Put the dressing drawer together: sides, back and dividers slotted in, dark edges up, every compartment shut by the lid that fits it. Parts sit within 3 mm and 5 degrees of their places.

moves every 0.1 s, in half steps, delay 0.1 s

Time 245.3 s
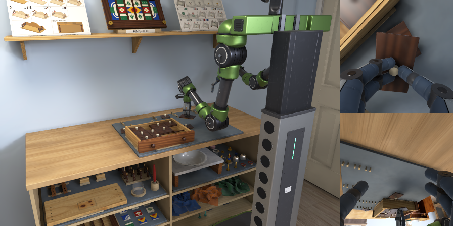C519 R587638778473586458584500446083t500449646i512549647m488550646e645604711 L521652681500600500525500597003t500510645i512490647m488491646e562636602

L436496378498450500500
L436498376498450502500
L436498376498452502500
L436498376498452502500
L436500378498452500500
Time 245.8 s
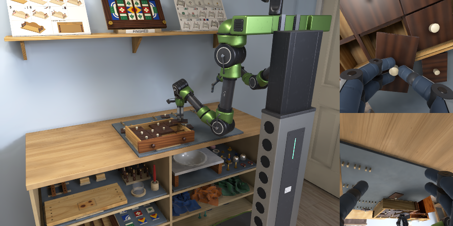C519 R587638778473586458584500446083t500449646i512549647m488550646e645604711 L508651656500600500490500599003t500510645i512490647m488491646e569637591

L436500378498452500500
L438502384500454500500
L445504394498458502500
L455510413498466502500
L468516439498476502500
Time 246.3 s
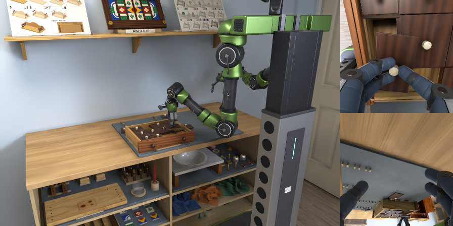C519 R587638778473587458584500446083t500449646i512549647m488550646e645604711 L496652633500600500459500591003t500510645i512490647m488491646e573637588

L481518463498486500500
L491512482500492500500
hold
hold
hold
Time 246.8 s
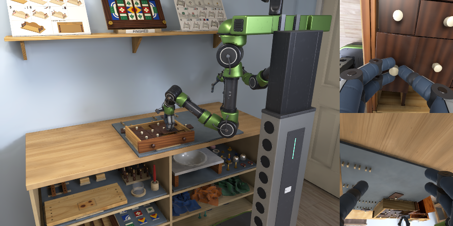C519 R587638778473587458584500446083t500449646i512549647m488550646e645604711 L493655629500600500453500588003t500510645i512490647m488491646e574637588

L504506500498496502500
L506516502498492504500
L506524502m500503499
L506528500
L504530498
L502526496t500496498i500504498m500502499
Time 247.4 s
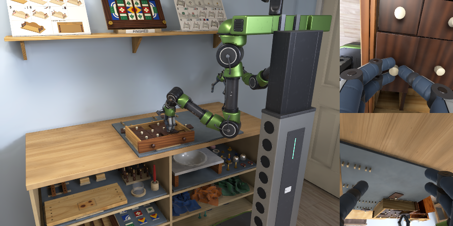C519 R587638778473587458584500446083t500449646i512549647m488550646e645604711 L494659629499600499450500587003t500510645i512490647m488491646e578637587

L502518498t500499500i500502500m500501500
Lt500501500i500499500m500499500
L502502498t500502500i500498500m500498500
Lt500504500i500496500m500496500
Lt500505500i500495500m500495500
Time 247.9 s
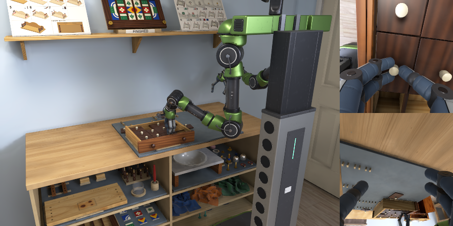C519 R587638778473587458584500446083t500449646i512549647m488550646e645604711 L494661629499600499450500587006t500512645i512488647m488490646e579637586

L500500498t500506500i500494500m500493500
Lt500506500m500493500
Lt500505500i500496500m500496500
Lm500499501
Lm500499500
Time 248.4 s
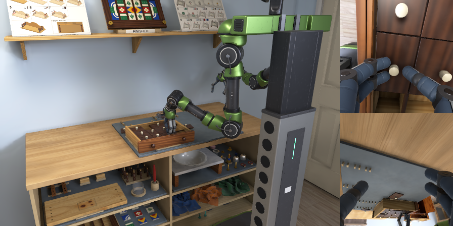C519 R587638778473587458584500446083t500449646i512549647m488550646e645604711 L494661629499600499450500587020t500519645i512482647m488483646e579637586

Lt500497499i500503499m500502499
L500496498t500494499i500505499m500503499
L500476500
L496458502t500496499
L490454506t500502501i500498501m500498501
L476464513
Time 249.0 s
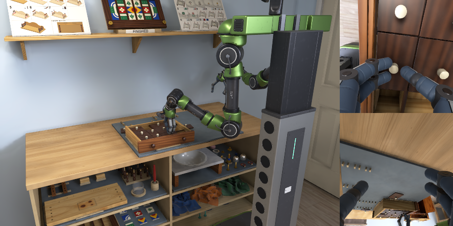C519 R587638778473587458584500446083t500449646i512549647m488550646e645604711 L494658629499600499450500587011t500514644i512486646m488486646e576637587

L447480528
L417490545t500502501i500499500
L392496560500502500500
L380498568
L378498570502502500500
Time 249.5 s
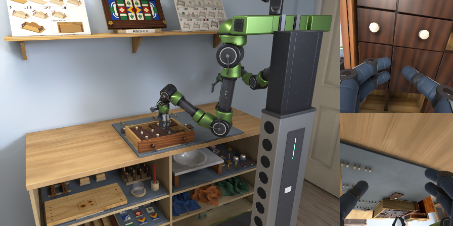C519 R587638778473587458584500446083t500449646i512549647m488550646e645604711 L480654637499600499450500587017t500517646i512484646m488484646e558636595

L378498568502502500500
L378496568
L378496568500502502500
L378496570500502502500
L378498568
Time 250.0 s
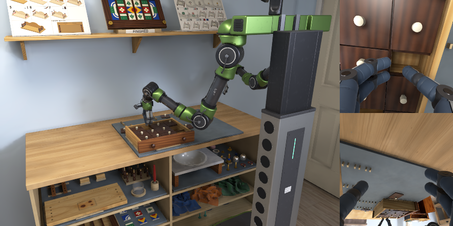C519 R587638778473587458584500446083t500449646i512549647m488550646e645604711 L454654652500600499452501588017t500518646i512484646m488484646e534628605

L380500568502502502500
L382506566502502502500
L390516564
L398526557502502502500
L412536551
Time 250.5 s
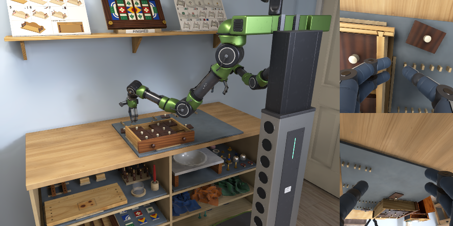C519 R587638778473587458584500446083t500449646i512549647m488550646e645604711 L430656666500600499453501588017t500518646i512484646m488484646e514613616

L427540540500502502500
L455530525
L478516513
hold
hold
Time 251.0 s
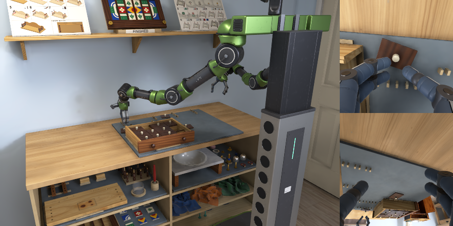C519 R587638778473587458584500446083t500449646i512549647m488550646e645604711 L418662673500600499454501589017t500518646i512484646m488484646e504601621

hold
hold
hold
hold
L506498500
hold
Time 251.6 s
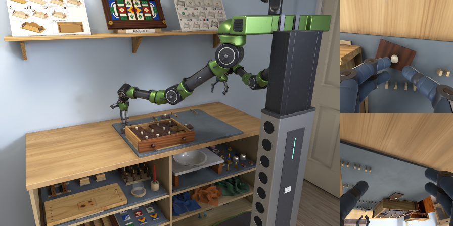C519 R587638778473587458584500446083t500449646i512549647m488550646e645604711 L418663673499600499454500589017t500518646i512484646m488484646e505602620

hold
L504496498
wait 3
L502528496502500500500
L502556496t500495500i500504500m500504500
L502566496m500505500
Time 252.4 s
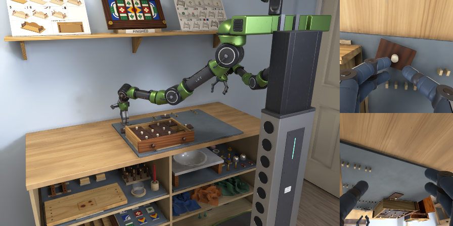C519 R587638778473587458584500446083t500449646i512549647m488550646e645604711 L418666673500600500454500589016t500517646i512484646m488484647e504602620

L502554498t500495500i500505500
L502532498t500495500i500505500m500505500
L504516498500500500500t500495500i500505500m500505500
L504502498t500494500i500505500m500505500
L506496498t500500499i500499500m500506500
